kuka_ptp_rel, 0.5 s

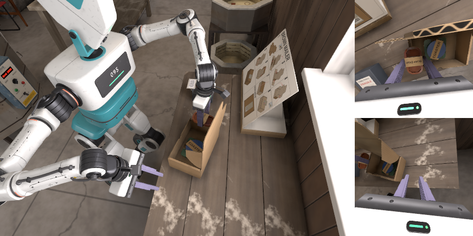R joints 110 73 -96 110 104 -72 33, 487 -281 940, 34 34 -87, 13 -94 -32, 35. L joints 110 18 -108 79 111 -83 58, 511 75 880, -1 0 -100, 2 -100 0, 60. Torso joints 248. Base. Camera 721 -473 1634, -33 52 -79, 89 45 -7

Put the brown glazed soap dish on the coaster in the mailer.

R: PTP_REL {A1 0.03, A2 -0.14, A3 0.00, A4 -0.01, A5 -0.04, A6 -0.04, A7 0.13}
L: PTP_REL {A1 -3.86, A2 -16.95, A3 0.21, A4 -15.01, A5 1.17, A6 0.79, A7 2.20}
L: GRIP(50.9)
